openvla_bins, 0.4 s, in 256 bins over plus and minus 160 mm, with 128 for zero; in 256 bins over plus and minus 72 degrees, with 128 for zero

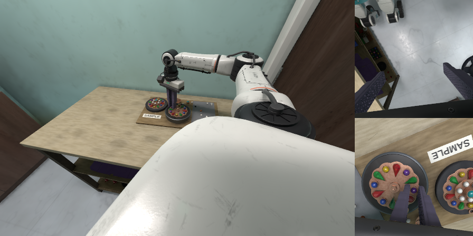R -30 -73 692, 0 73 68, -78 -43 45, 18. L -453 145 -115, 0 73 68, -49 60 -64, 128. Base. Head -61 43. Camera 483, 0 -73 -68

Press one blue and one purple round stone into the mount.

130 117 117 128 128 128 115 128 128 128 128 128 128 255 128 128 128 128 128
